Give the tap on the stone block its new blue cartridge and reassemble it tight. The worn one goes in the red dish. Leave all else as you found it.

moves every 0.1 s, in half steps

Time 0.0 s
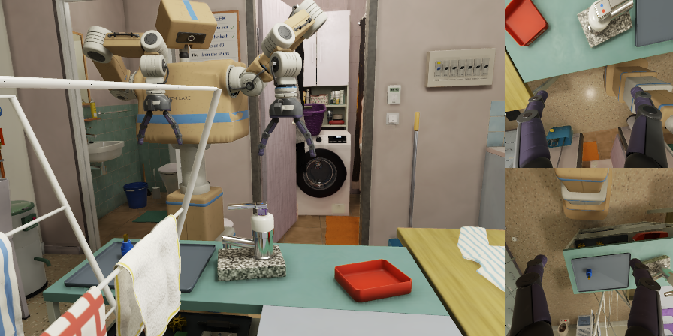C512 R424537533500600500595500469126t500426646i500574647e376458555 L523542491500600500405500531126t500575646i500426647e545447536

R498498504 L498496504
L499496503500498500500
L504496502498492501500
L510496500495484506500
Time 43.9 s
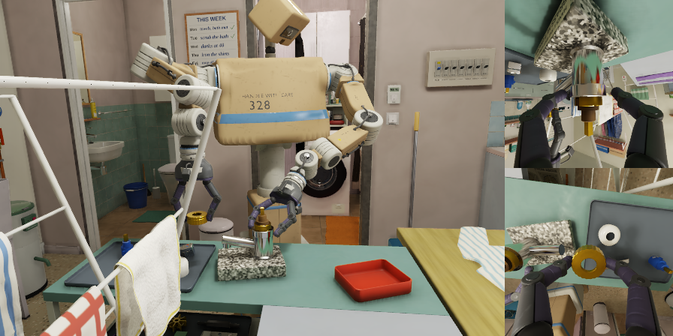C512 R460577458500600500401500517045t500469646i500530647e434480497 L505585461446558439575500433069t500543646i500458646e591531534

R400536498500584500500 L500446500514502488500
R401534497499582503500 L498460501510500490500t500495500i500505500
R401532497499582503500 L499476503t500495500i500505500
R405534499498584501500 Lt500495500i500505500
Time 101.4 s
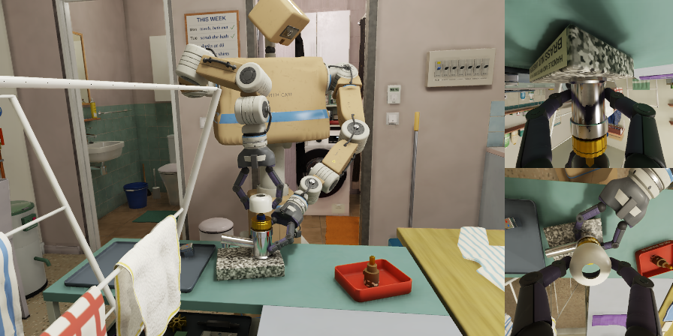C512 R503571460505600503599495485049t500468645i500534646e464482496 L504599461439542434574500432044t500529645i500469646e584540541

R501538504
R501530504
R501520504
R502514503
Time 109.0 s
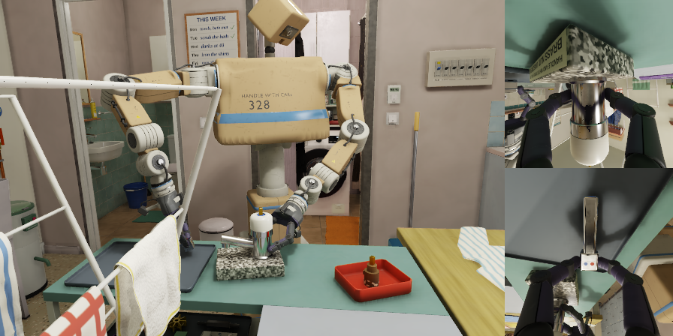C512 R451599479531595502494500600021t500481645i500519646e403498512 L504599461439542434574500432044t500529645i500469646e584540541

R506420501i500458474
R512404499501502502500
R529402492500502507500
R555408484499502513500
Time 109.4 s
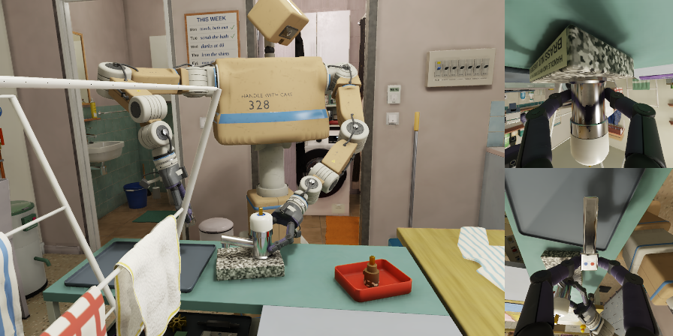C512 R455580478528596501496500600021t500481645i500519646e401489513 L504599461439542433574500432044t500529645i500469646e584540541

R576426477501502519500
R590438472502502521500e600454437
R593446470500502522500e617452442
R592448471499502523500
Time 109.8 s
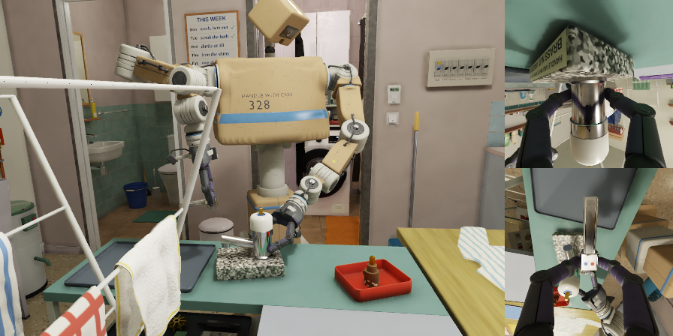C512 R473568471513599501497500600021t500481645i500519646e420479501 L504599461438542434574501432044t500529645i500469646e584540541

R595454472499502520500
R599460468501502519500
R598474469500502514500
R593492473498502508500
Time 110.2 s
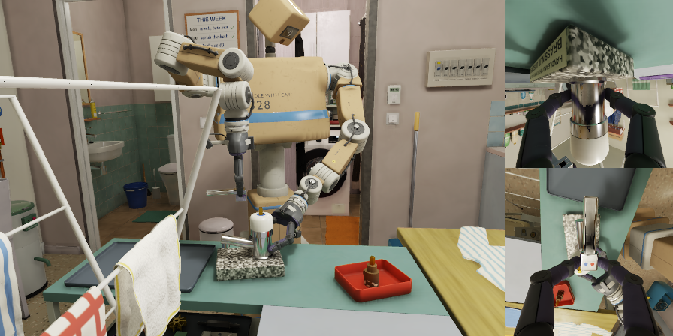C512 R493561464501600502499499600021t500481645i500519646e450474496 L504599461438542434574501432044t500529645i500469646e584540541

R575506478498502504500
R552508484
R529504492
R512500499
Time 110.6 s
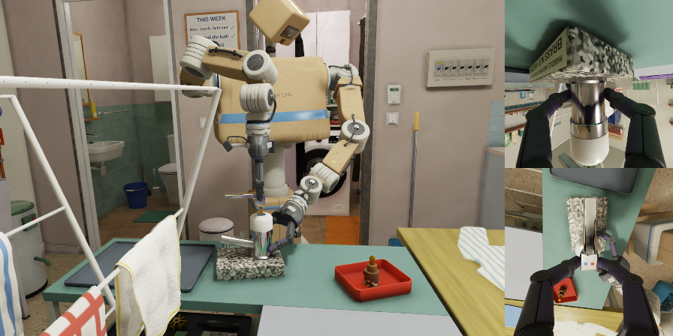C512 R503563460500600501500499600021t500481645i500519646e466477497 L504599461439542434574501432044t500529645i500469646e584540541

hold
hold
hold
R501498502499502498500
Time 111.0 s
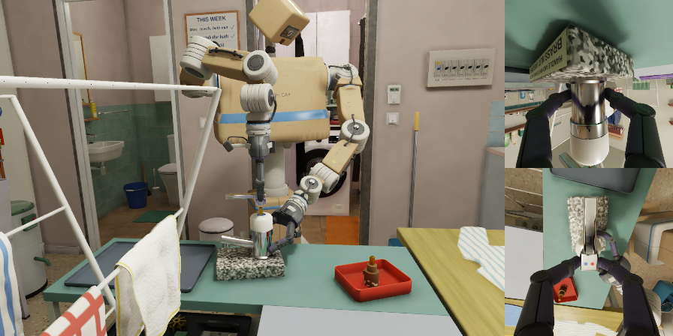C512 R503563460500600500500500600021t500481645i500519646e467477497 L504599461439542433574500432044t500529645i500469646e584540541

R501502502
R501508502501502497500
R499510503
R499512503
